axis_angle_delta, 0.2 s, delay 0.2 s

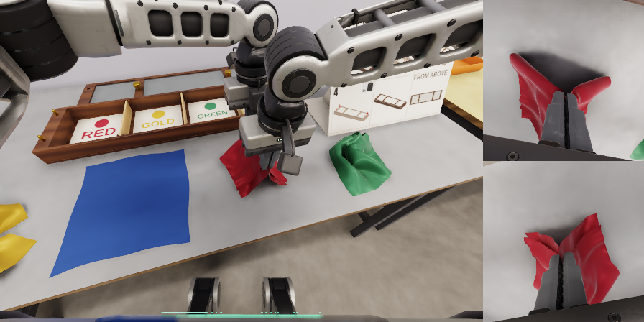R 353 -52 102, 10 3 -99, -26 97 0, 3. L 455 -26 101, -10 -3 -99, 26 -97 0, 2. Base. Head 0 52. Camera 115 0 413, 61 0 -79, 0 -100 0

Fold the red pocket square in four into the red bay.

right position: 0.8 0.2 4.2; rotation: -0.59 0.07 -0.81 0.1; gripper: 0.1
left position: 0.7 0.2 4.2; rotation: 0.44 0.65 0.62 0.1; gripper: 0.1
head: 0.2 0.0
